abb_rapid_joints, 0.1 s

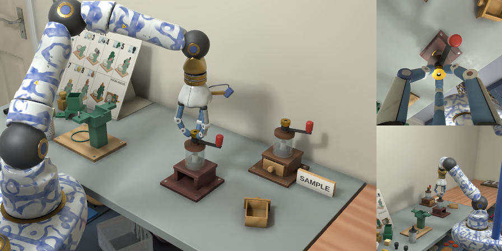R joints -7 41 -75 98 41 73 108, 386 -317 1028, 0 -1 -100, -100 10 0, 21, tips 0 -19 146, 15 9 146, -17 10 146. Torso joints 538. Base. Camera -768 -728 1708, 82 31 -47, 35 -94 0
MoveAbsJ [-6.6,41.3,-74.6,98.3,41.4,72.9,108.3], vmax, fine, tool0;
g_MoveTo 21.1;
Set_thumb [0.0,-18.5,146.0];
Set_index [15.1,9.1,146.2];
Set_middle [-16.9,9.9,146.5];
Set_torso [538.4];
Set_base [0.0,0.0,0.0];

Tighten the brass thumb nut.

MoveAbsJ [-8.8,45.0,-80.0,98.3,45.4,76.0,131.0], vmax, fine, tool0;
g_MoveTo 6.4;
Set_thumb [0.0,-0.2,136.6];
Set_index [-10.2,-1.5,130.3];
Set_middle [6.9,-5.8,130.4];
